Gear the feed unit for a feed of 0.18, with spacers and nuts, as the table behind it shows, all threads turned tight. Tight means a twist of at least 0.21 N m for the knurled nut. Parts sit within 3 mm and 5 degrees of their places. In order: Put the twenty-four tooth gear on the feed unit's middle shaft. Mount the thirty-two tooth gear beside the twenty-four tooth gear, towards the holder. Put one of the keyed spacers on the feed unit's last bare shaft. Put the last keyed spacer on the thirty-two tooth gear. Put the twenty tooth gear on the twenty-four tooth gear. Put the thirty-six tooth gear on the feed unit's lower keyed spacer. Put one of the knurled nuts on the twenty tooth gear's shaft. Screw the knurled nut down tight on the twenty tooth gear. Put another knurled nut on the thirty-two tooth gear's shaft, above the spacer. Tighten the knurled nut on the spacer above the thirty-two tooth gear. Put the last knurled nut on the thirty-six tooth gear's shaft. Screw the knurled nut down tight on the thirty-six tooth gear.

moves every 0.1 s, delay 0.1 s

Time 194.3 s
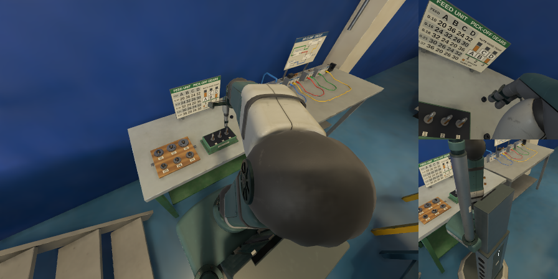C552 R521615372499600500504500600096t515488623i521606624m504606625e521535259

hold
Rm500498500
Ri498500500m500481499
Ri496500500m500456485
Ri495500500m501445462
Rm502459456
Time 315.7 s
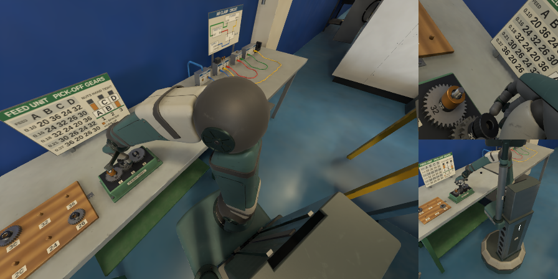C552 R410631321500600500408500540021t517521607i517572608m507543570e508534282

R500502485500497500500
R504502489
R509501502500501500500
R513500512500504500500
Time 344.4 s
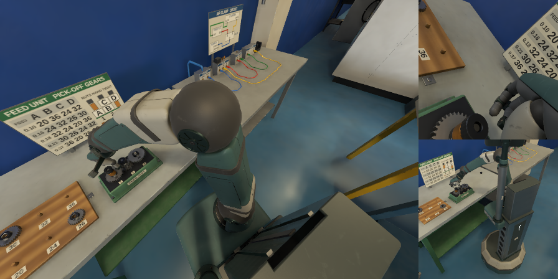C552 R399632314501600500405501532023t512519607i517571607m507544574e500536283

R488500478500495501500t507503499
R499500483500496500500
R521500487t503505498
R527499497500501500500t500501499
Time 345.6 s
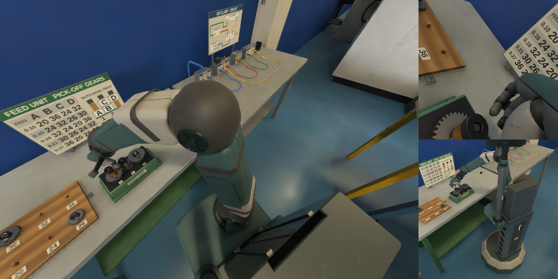C552 R399632314501600500405501532024t512518607i517571607m507544574e500536283

R488500479500496501500t506504498
R499500483500496501500t505505498
R522500487500498500500
R527499497500501500500t500502499
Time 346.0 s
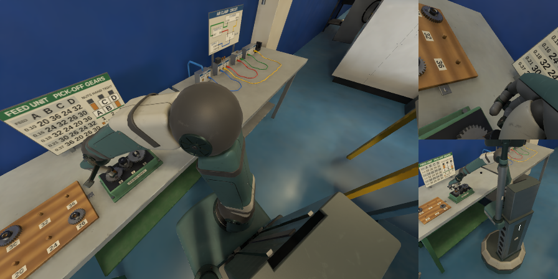C552 R399633306500600500404500526021t518522606i517572607m507544574e501536282

R512499512500504500500t499499500
R505501521500505499500
R512501524499506499500
R515501516499505500500i499495500
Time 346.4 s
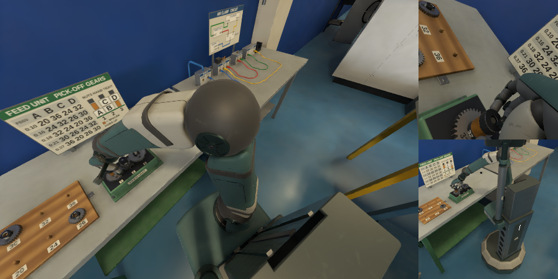C552 R404632311500600501405500531024t517522606i517578608m507544574e506535281

R508501507i500493499
R502500502i500494499
hold
R500500500i500496499
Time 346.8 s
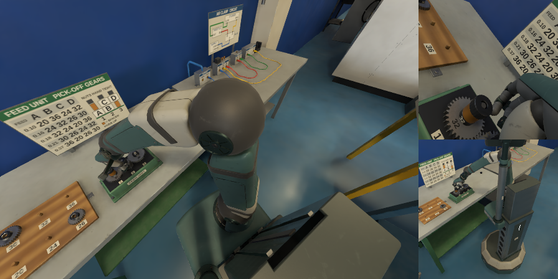C552 R407632313500600500406500534022t517521606i517572608m507544574e507535281

R488501503
R471502508500499500500
R472501502500498500500i500500499
R488501488500496500500i500502500
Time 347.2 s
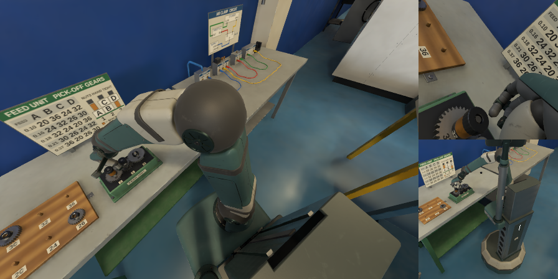C552 R399633315501600500406501533021t516521606i517569607m507544574e501536283

R493499479500495501500i499503501
R488500478500495501500t507502500
R499500483500497501500t506503498
R521501488t503504498
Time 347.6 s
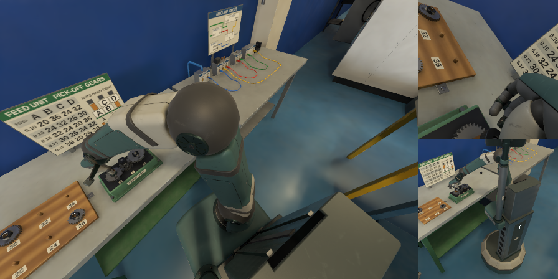C552 R396633308500600500404500527023t517520607i517572608m507544574e499536283

R527499497500501500500t500501499
R513499511500503500500t498500500
R505501521500505499500i500499499
R512501525499506499500
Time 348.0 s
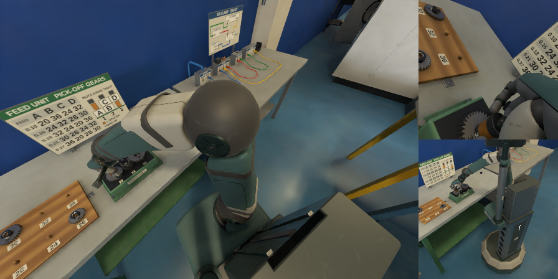C552 R403632309500600501404499529023t517522606i517576609m507544574e506535281

R502500521i500495498
R479500515500502500500i500493498
R474501503500499500500
R488501489500497500500i500500501
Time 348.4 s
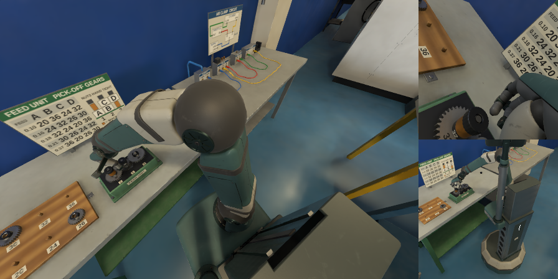C552 R399633315501600500406501533022t516520606i517572607m507544574e501536283

R494499480500495501500
R488500478500495501500t507503500
R492500484t510503499
R504499493500499500500t509505498
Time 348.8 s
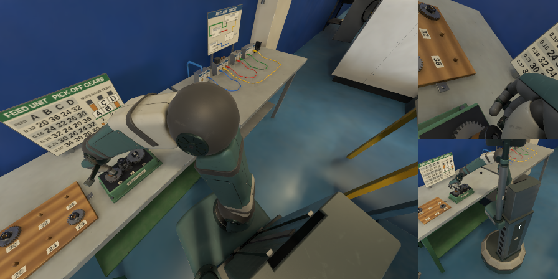C552 R396633307500600500404500527024t515519608i517572608m507544574e498536283

R513499500502497499500t503503499
R509498502506492499500t499500500
R502501503509489498500
R501501504509487498500
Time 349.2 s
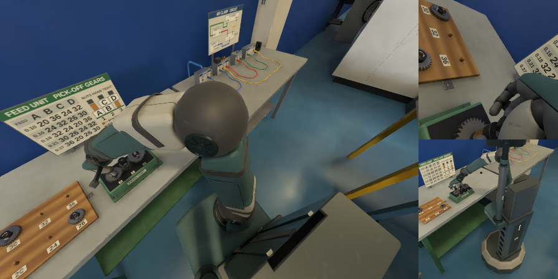C552 R400632307501600506402500519021t518522606i517572608m507544574e502536282

R502500504510487499500
R501500503511487499500
R501500503511487500500
R501500504510488500500
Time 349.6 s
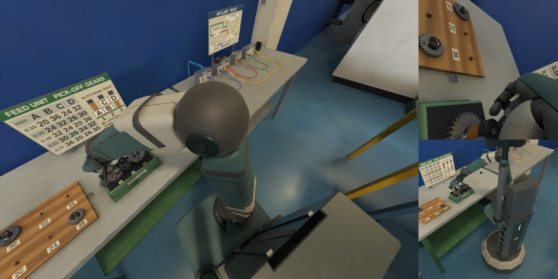C552 R400633310500598521400500500021t517522606i517572608m507544574e502536281

R502500503509490500500
R501500503508491501500
R501500502505495501500
hold
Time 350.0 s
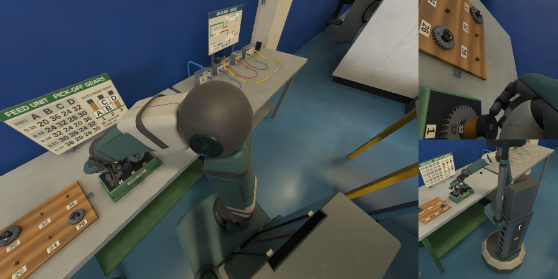C552 R400632311495594534401500485021t517522606i517572608m507544574e503535281

R500500500500500500500
Rt500505500i500495500
hold
Ri500495500
Rt500498500i501495500
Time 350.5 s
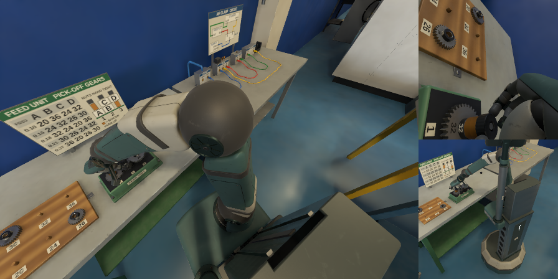C552 R400632311495594534401500485017t517525607i517569608m507544574e503535281

Rt500498499i500499499
Rt500506498i501493497m500500498
Rt501514495i502487493m500500497
Rt501517494i503484492m500500497
R500499500499501500500m500500497
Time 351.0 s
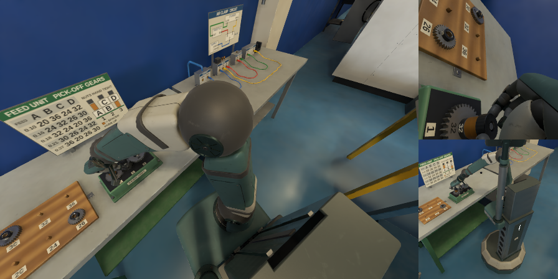C552 R400633311495594534401500485014t517526606i517566607m507544572e503535281

R500499500496504500500t502517493i504482491m500500497
R500500501493508499500t502517493m500500497
R500500500491511499500m500500497
R501501499489513499500t502518492i497483491m500500497
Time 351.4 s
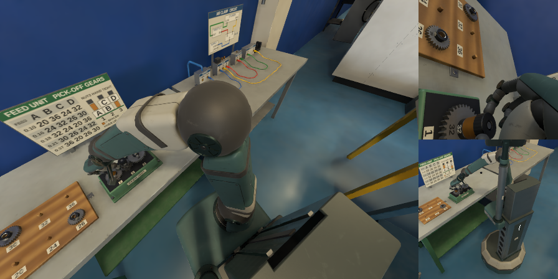C552 R400632311498596527400500494013t517526607i525565608m507544568e503535281

R501501500489514500500
R501500501489515501500m500500497
R500500502489515501500
R500500503490515501500t507517491m500501498
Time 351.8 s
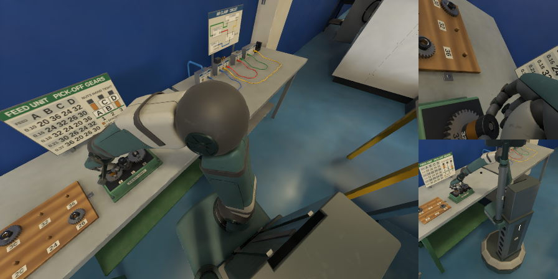C552 R401633311501599511401500515013t514527607i519566609m507544565e502536282

R501500503490515502500
R501500503490515503500
R501500503490515504500
R501500503490516504500
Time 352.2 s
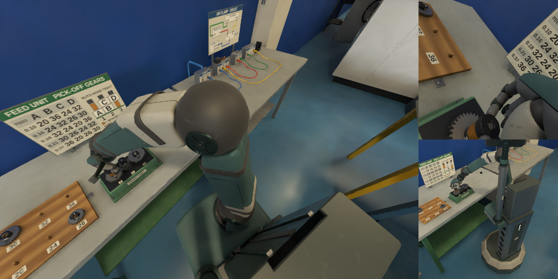C552 R400633310499600497406500535014t513527607i519566609m507545563e502536282

R502500503490516504500
R502500503490515505500
R502501503491515506500
R503501504491514506500t510517492m500500499
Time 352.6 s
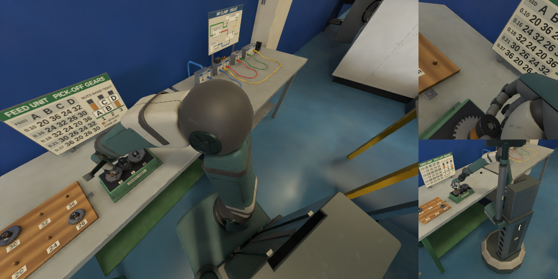C552 R400632310489598484416500555014t512527607i519566609m507545563e503535282

R503501504492513505500
R503501504494510504500
R502501503497506502500
hold
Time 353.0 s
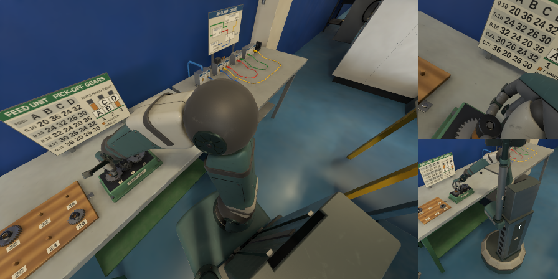C552 R400632310479595476425500567014t513527606i519566609m507545563e505535282

R502501503500501500500
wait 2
Rt508511495i501487493
R502500503t502503499i500497499
Rt500498500i500501500
Rt499496500i500504500
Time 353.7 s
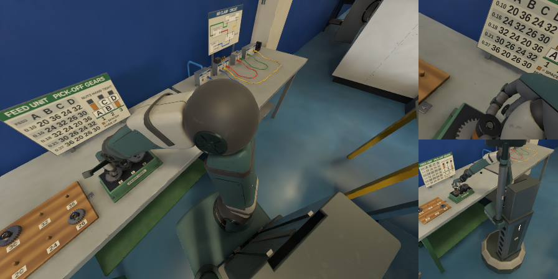C552 R400632310478595476426500567014t513527606i519566609m507545563e505535282

Rt499493500i499508499m500500501
Rt501493500i498508498m500499505
Rt503497500i498504499m500499506
Rt503500500i498500499m500500506
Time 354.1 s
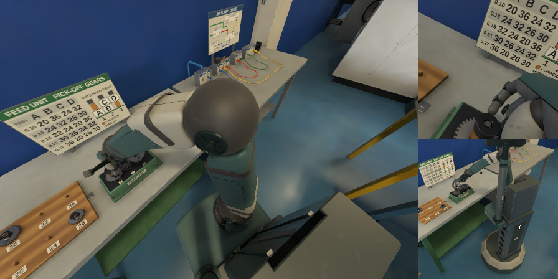C552 R401633310478595476426500567024t513520606i518574608m507544564e505535282

Rm500500506
R500499500t501501500m500500505
Rt501500500
R500499500m500500502
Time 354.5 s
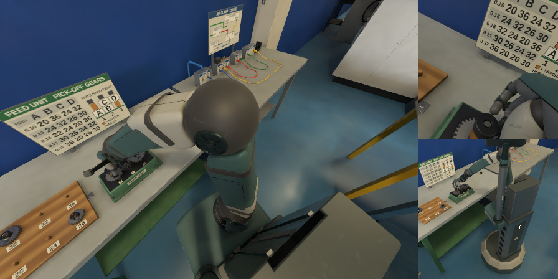C552 R401632310478595476426500568024t516520606i517574607m507544572e505535282

R500497501
R500489501
R499481506500501500500
R499478519501503499500
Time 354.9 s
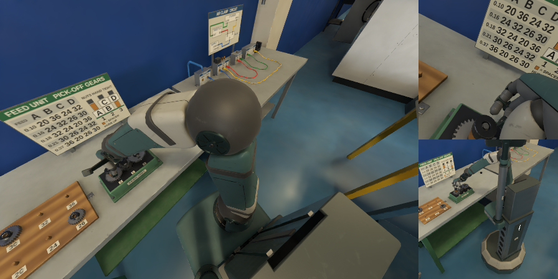C552 R401630311478595476426500568024t516520606i516574607m507544574e506535281

R498481533502504498500
R499488544502505498500
R501495550502506498500
R503501553502506497500
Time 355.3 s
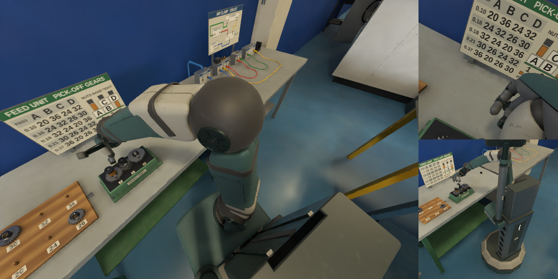C552 R400623323479596479430500572024t516520606i516574607m507544574e506535283

R506504554502506497500
R509507553503506498500
R511508552503506498500
R513510552503506498500
